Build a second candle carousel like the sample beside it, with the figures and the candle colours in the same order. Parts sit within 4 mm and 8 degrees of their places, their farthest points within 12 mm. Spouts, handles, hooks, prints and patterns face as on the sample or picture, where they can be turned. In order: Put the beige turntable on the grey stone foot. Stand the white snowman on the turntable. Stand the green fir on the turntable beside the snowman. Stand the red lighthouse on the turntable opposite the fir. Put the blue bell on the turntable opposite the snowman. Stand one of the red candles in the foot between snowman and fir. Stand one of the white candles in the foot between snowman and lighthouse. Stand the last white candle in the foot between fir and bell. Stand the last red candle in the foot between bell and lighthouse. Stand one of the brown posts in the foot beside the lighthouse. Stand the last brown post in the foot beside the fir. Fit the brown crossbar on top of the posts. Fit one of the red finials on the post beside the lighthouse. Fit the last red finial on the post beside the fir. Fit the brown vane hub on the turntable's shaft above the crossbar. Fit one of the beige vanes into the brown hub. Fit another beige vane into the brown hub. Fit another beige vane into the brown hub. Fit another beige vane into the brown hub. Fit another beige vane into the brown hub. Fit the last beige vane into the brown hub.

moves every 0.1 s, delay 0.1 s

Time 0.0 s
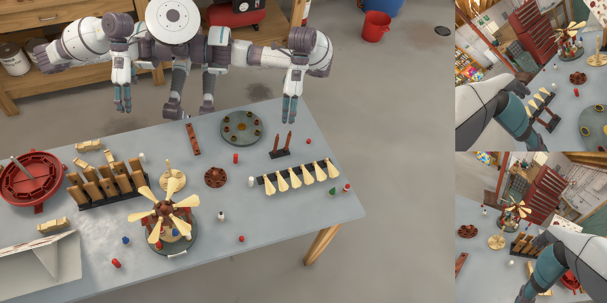C556 R409751481500600499490499401119t521486652i530630654m506630655e317756537 L557762475501600501511499599119t521514652i530370654m506370654e608790563

hold
R500498500 L500498500
R500494501e504502494 L500494501e498499496
R500488502e506501490 L500488502e497495493
R500482502e507497491 L501482502e497490494
R501477502e508491493 L500477501e496486493
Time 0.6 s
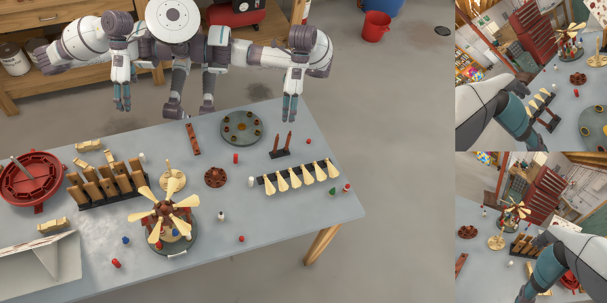C556 R409748481500600499489499401119t521486652i530630654m506630655e319757535 L557759476501600501511499599119t521514652i530370654m506370654e607789562

R500474502e509487495 L500473502e495483491
R500473500e508483498 L500473500499500500500e495481493
R500479500499500500500e505485500 L500479500e496484496
R501482500e503485501 L500482500e497485498
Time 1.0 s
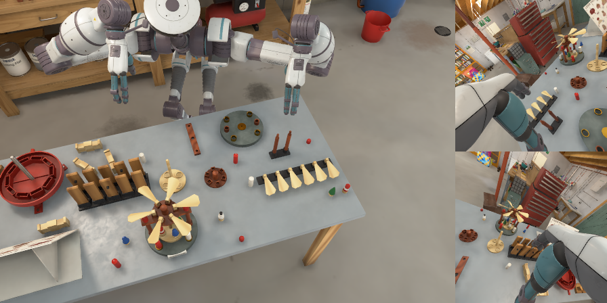C556 R409738482500600499489499401119t521486652i530630654m506630655e322751534 L557749476500600500511500599119t521514652i530370654m506370654e605782559

R500479500e503481503 L500479500e497481498
R500480500e502481503 L500479501e498480500
R500478501e503480503 L500478501e497480499
R500477500e503478504 L500477500e497479499
